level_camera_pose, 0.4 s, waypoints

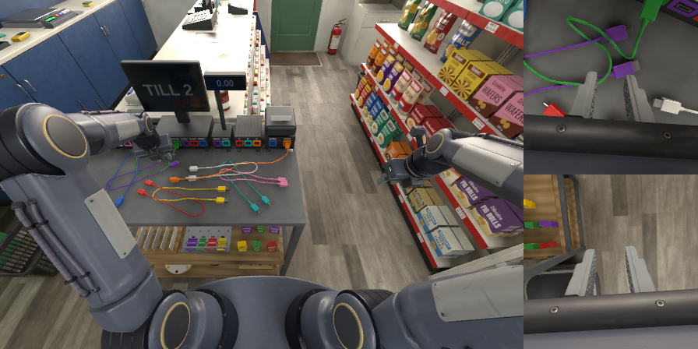R 382 495 367, -1 94 34, 100 0 1, 31. L -368 560 522, -10 94 33, 96 0 29, 29. Base. Head 0 52. Camera 1505, 0 79 62, 100 0 0
R595624342499594534600500501031 L408640381490594533596500529029 B500500500 E500500

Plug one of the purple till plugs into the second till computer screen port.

R595624342500594534600500501031 L405639388512594532593500464032 E500499
